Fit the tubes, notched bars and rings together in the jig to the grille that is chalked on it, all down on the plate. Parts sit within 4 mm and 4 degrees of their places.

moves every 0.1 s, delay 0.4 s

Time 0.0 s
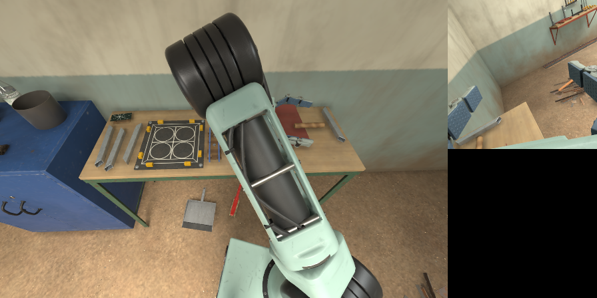C552 R568595350597507477477515404138e498528304

hold
B501502500
B502508500
B505516500
B507523500
B508528500
B509530500
B509531500
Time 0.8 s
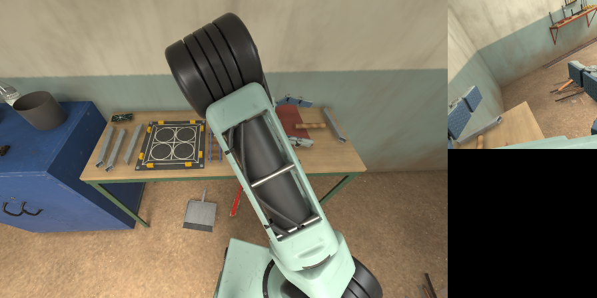C552 R568595350597507477477515404138e498528304

B508528500
B507523500
B505517500
B503510499
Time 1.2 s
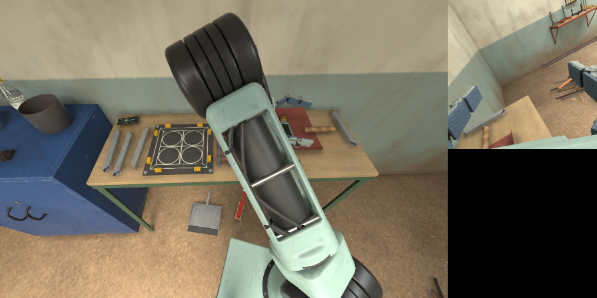C552 R568595350597507477477515404138e499528303

hold
hold
hold
hold
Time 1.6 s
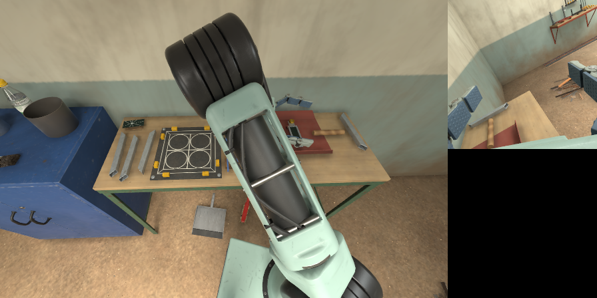C552 R568595350597507477477515404138e498528304

hold
hold
R500502500
R500508500e500508500
R500516500e500516500
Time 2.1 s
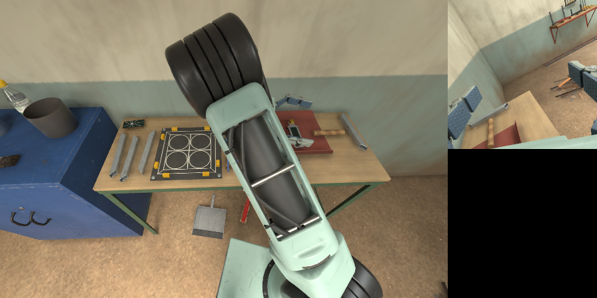C552 R568595350597507477477515404138e498528304

R500522500e500521501
R500524500e499523502
R500523500e499522501
R500520500e500520500
R500518500e501519499
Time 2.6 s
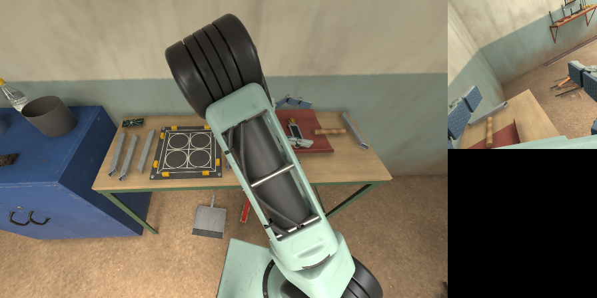C552 R568595350597507477477515404138e497528304

R500514500e502516497
hold
hold
hold
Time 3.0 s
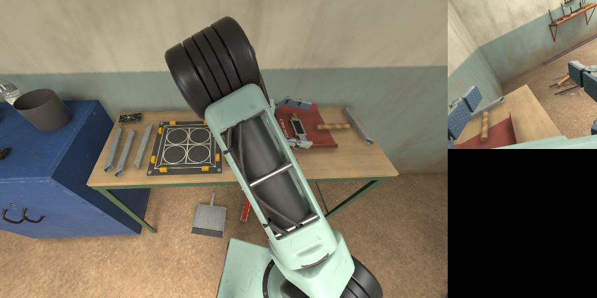C552 R568597350597507477477515404138e497529305

hold
hold
hold
R502501502
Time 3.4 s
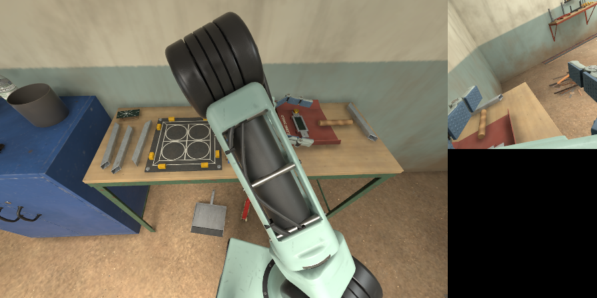C552 R568595350597507477477515404138e498528304

R505504507499499502500
R509508514499497504500
R514512521499495505500
R519516527498493506500
R523520533497492508500
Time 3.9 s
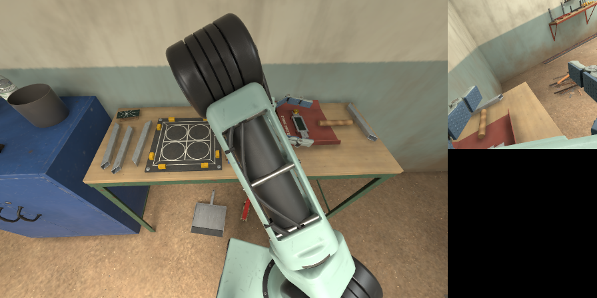C552 R569595351597507478477515404138e498528305

R527522539497490510500
R531525543496488511500e524503516
R534527548496486511500e528504517
R537528552496484512500e531504517
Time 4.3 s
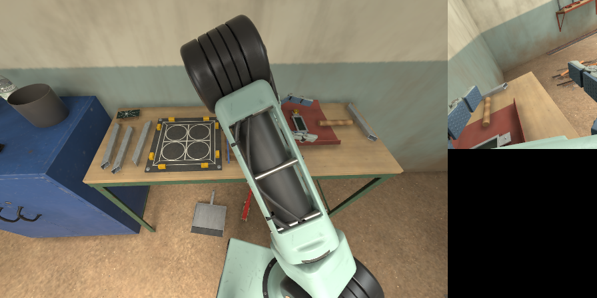C552 R576601361598515485483510402138e501529308

R538528554495483512500e533504516
R540528555495481512500e537505516
R541528554495479512500e540505513
R542525552496478511500e543504510
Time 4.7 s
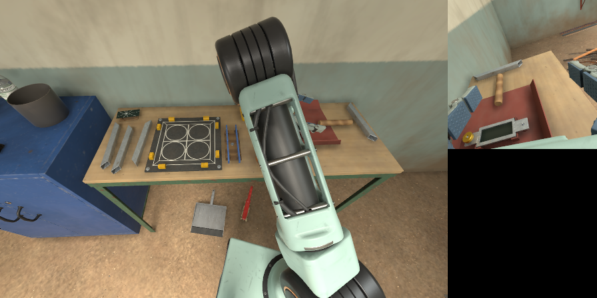C552 R590612380595530500499503400138e511532316

R543523549496476511500e546505509
R542520544496475510500e548505505
R542516537497475508500e550506502
R542513531498474507500e551507499
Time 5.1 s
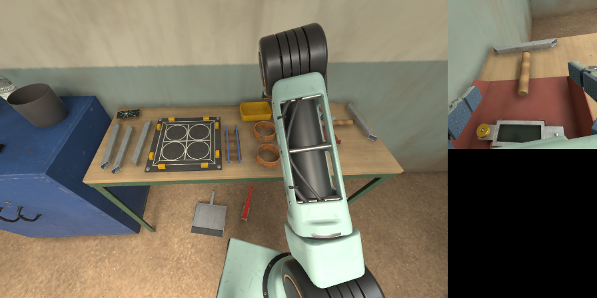C552 R608624404586547522526497404138e527535323

R541510523498474506500e551507495
R540506514498475505500e550508492
R539503507499476504500e549509489
R537500500500476503500e547509486
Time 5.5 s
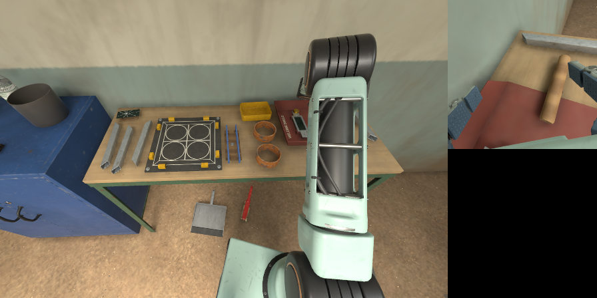C552 R627633421566559546559497419138e548539326

R534498491500477502500e547508482
R532496485501479501500e545508479
R530495479501480500500e541508478
R527495475501482500500e537507477
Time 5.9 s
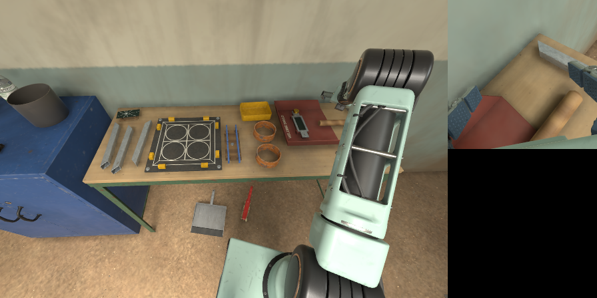C552 R644636426542564564584500445138e569542323

R524495472502484500500
R520495472502486500500
R516496472501488500500
R514496474501489500500e520506481
